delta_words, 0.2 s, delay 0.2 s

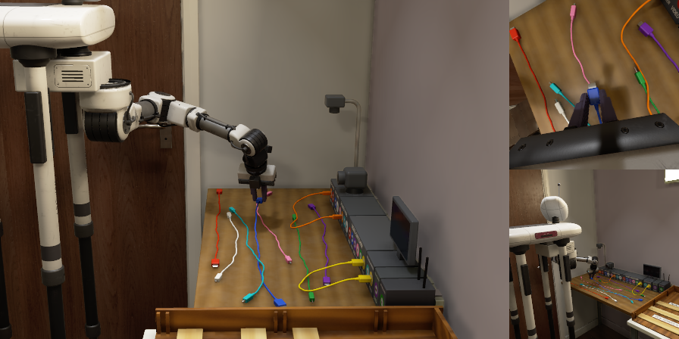R 22 654 1912, 9 90 43, 98 0 -21, 20. Base. Camera 728, 0 28 96, 100 -1 0

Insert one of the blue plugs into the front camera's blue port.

R right 28 up 8 away 22 cw 17 close 20
